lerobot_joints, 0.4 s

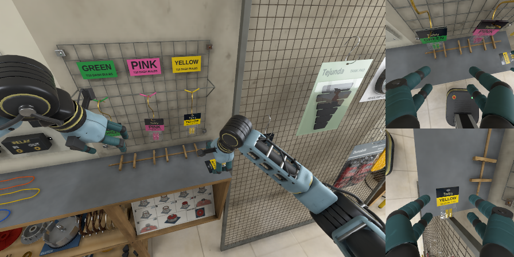R joints 52 27 -49 105 45 -99 37, 529 -88 67, 36 11 -92, 88 27 38, 66, tips 19 -41 131, 19 41 131, -19 41 131, -19 -41 131. L joints 92 66 -61 129 -94 99 -27, 439 231 237, 46 -2 -89, 4 -100 4, 66, tips 19 41 131, 19 -41 131, -19 -41 131, -19 41 131. Torso joints 621. Base. Head 0 37. Camera 140 1 515, 80 0 -61, 0 -100 0
{"right_j1.pos": 52.1, "right_j2.pos": 26.7, "right_j3.pos": -48.8, "right_j4.pos": 105.4, "right_j5.pos": 45.2, "right_j6.pos": -99.0, "right_j7.pos": 37.1, "right_grip.pos": 59, "right_thumb_x.pos": 18.9, "right_thumb_y.pos": -41.5, "right_thumb_z.pos": 130.8, "right_index_x.pos": 18.6, "right_index_y.pos": 41.0, "right_index_z.pos": 131.1, "right_middle_x.pos": -18.6, "right_middle_y.pos": 40.9, "right_middle_z.pos": 130.9, "right_ring_x.pos": -18.6, "right_ring_y.pos": -41.1, "right_ring_z.pos": 130.9, "left_j1.pos": 91.9, "left_j2.pos": 66.5, "left_j3.pos": -61.5, "left_j4.pos": 128.9, "left_j5.pos": -94.3, "left_j6.pos": 99.2, "left_j7.pos": -27.2, "left_grip.pos": 59, "left_thumb_x.pos": 18.6, "left_thumb_y.pos": 41.3, "left_thumb_z.pos": 130.9, "left_index_x.pos": 18.6, "left_index_y.pos": -41.2, "left_index_z.pos": 130.6, "left_middle_x.pos": -18.6, "left_middle_y.pos": -41.0, "left_middle_z.pos": 130.8, "left_ring_x.pos": -18.6, "left_ring_y.pos": 40.8, "left_ring_z.pos": 130.7, "t1.pos": 621.4, "forward.pos": 0.0, "left.pos": 0.0, "turn_left.pos": 0.0, "pan.pos": 0.0, "tilt.pos": 37.2}

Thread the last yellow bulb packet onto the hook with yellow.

{"right_j1.pos": 52.0, "right_j2.pos": 26.8, "right_j3.pos": -48.8, "right_j4.pos": 105.4, "right_j5.pos": 45.2, "right_j6.pos": -98.8, "right_j7.pos": 37.1, "right_grip.pos": 59, "right_thumb_x.pos": 18.9, "right_thumb_y.pos": -40.8, "right_thumb_z.pos": 130.8, "right_index_x.pos": 18.6, "right_index_y.pos": 41.5, "right_index_z.pos": 131.0, "right_middle_x.pos": -18.6, "right_middle_y.pos": 41.0, "right_middle_z.pos": 130.9, "right_ring_x.pos": -18.6, "right_ring_y.pos": -41.4, "right_ring_z.pos": 130.9, "left_j1.pos": 93.2, "left_j2.pos": 66.6, "left_j3.pos": -60.6, "left_j4.pos": 127.7, "left_j5.pos": -89.2, "left_j6.pos": 104.0, "left_j7.pos": -28.1, "left_grip.pos": 60, "left_thumb_x.pos": 18.6, "left_thumb_y.pos": 41.3, "left_thumb_z.pos": 130.7, "left_index_x.pos": 18.6, "left_index_y.pos": -41.1, "left_index_z.pos": 130.6, "left_middle_x.pos": -18.6, "left_middle_y.pos": -41.3, "left_middle_z.pos": 130.8, "left_ring_x.pos": -18.6, "left_ring_y.pos": 41.0, "left_ring_z.pos": 130.6, "t1.pos": 621.4, "forward.pos": 0.0, "left.pos": -0.1, "turn_left.pos": 0.0, "pan.pos": -0.1, "tilt.pos": 37.2}
